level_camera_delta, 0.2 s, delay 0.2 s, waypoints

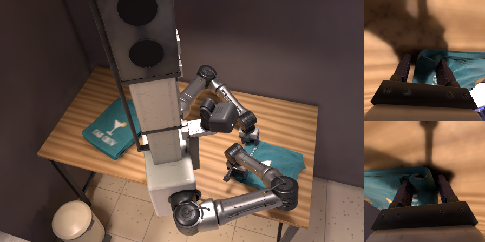R 198 1428 753, 19 98 -8, -89 21 40, 58. L 278 1428 940, 19 98 -8, 89 -21 -40, 58. Base. Camera 1450, -5 79 61, 100 6 0

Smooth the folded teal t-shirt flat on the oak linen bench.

R503500498499500499501 L503500499500500500501 B500500500
